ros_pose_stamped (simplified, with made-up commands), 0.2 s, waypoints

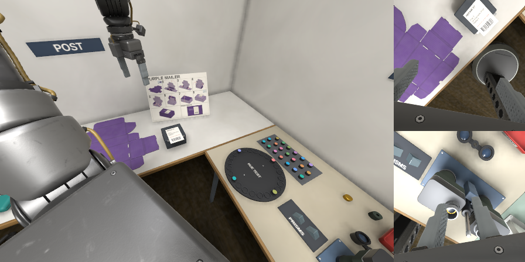R 412 -362 1066, 1 0 -100, 35 -94 0, 35. L 371 529 1269, 0 0 -100, 0 -100 0, 110. Base. Head 37 44. Camera 115 50 1465, 58 43 -69, 60 -80 0
right_pose: {position: {x: 0.4121, y: -0.3623, z: 1.0662}, orientation: {x: -0.984, y: -0.177, z: -0.004, w: 0.001}}
right_gripper: {position: 0.0351}
left_pose: {position: {x: 0.3711, y: 0.5292, z: 1.2687}, orientation: {x: 1.000, y: 0.000, z: 0.000, w: 0.000}}
left_gripper: {position: 0.1100}
base: {forward: 0.0000, left: 0.0000, turn_left: 0.000}
head: {pan: 0.648, tilt: 0.765}

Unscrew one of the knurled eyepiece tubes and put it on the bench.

right_pose: {position: {x: 0.3830, y: -0.3532, z: 1.0599}, orientation: {x: -1.000, y: -0.009, z: 0.003, w: 0.002}}
left_pose: {position: {x: 0.3714, y: 0.5293, z: 1.2688}, orientation: {x: 1.000, y: 0.000, z: 0.000, w: 0.000}}
base: {forward: 0.0000, left: 0.0000, turn_left: -0.001}
